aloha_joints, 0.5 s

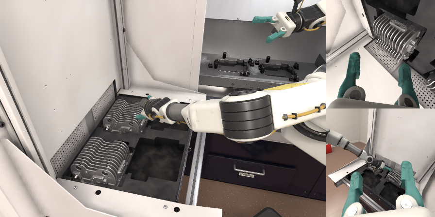R joints 71 35 99 140 103 34 3, 347 102 1317, 22 97 -9, 89 -16 42, 72. L joints 90 83 60 98 -69 1 25, 529 443 1025, 85 -8 -52, -28 76 -59, 72. Torso joints 818. Camera -132 776 1564, 68 -43 -59, -53 -85 0
[1.572, 1.453, 1.051, 1.711, -1.204, 0.012, 0.444, 1.00, 1.233, 0.603, 1.736, 2.441, 1.791, 0.594, 0.049, 1.00, 0.818]

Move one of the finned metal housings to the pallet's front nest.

[1.683, 1.842, 1.250, 1.539, -0.897, 0.150, 0.637, 1.00, 1.232, 0.603, 1.734, 2.441, 1.791, 0.595, 0.048, 1.00, 0.818]
